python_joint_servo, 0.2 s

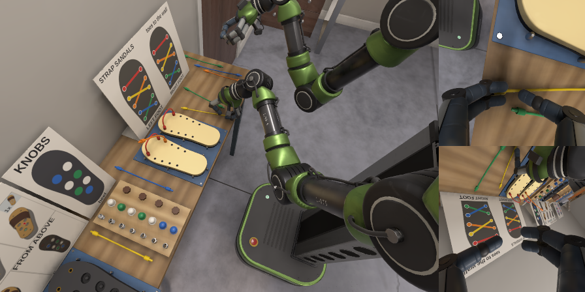R joints 33 13 127 32 -96 -119, 543 -311 1071, 47 72 -50, -65 67 36, 26, tips 0 -22 129, 12 21 130, -12 21 131. L joints -56 21 82 -45 -81 -116, 479 -184 826, 17 3 -98, 97 18 17, 15, tips 0 18 129, 12 -14 130, -12 -15 130. Torso joints 589. Base. Camera 303 363 1586, 16 -47 -87, -93 -37 3
right.servo_j([0.581, 0.225, 2.214, 0.560, -1.668, -2.084])
right.gripper.move(0.026)
right.move_thumb(0.000, -0.022, 0.129)
right.move_index(0.012, 0.021, 0.130)
right.move_middle(-0.012, 0.021, 0.131)
left.servo_j([-0.969, 0.369, 1.427, -0.789, -1.407, -2.018])
left.gripper.move(0.015)
left.move_thumb(0.000, 0.018, 0.129)
left.move_index(0.012, -0.014, 0.130)
left.move_middle(-0.012, -0.015, 0.130)
torso.move(0.589)
base.move(0.000, 0.000, 0.000)

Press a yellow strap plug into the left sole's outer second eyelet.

right.servo_j([0.582, 0.225, 2.216, 0.561, -1.668, -2.083])
left.servo_j([-0.991, 0.357, 1.441, -0.797, -1.424, -2.005])
left.gripper.move(0.019)
left.move_thumb(0.000, 0.017, 0.130)
left.move_index(0.012, -0.019, 0.133)
left.move_middle(-0.012, -0.018, 0.131)
